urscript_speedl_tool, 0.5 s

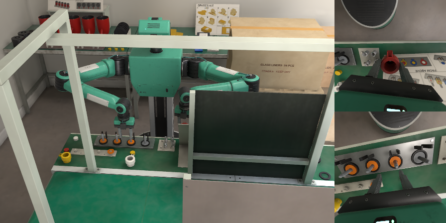R -261 1211 1532, 0 100 -1, 100 0 -10, 50. L 82 1160 1557, 0 100 0, 96 0 -28, 52. Base. Camera 1293, -1 56 83, 100 2 0

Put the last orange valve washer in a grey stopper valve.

speedl(in_tool([-0.122, -0.138, 0.004, 0.01, 0.01, 0.00]), a=5) # right
rq_move(121) # right
speedl(in_tool([0.000, -0.001, 0.000, 0.00, 0.00, 0.00]), a=5) # left
rq_move(158) # left
set_base([0.000, 0.000, 0.000])
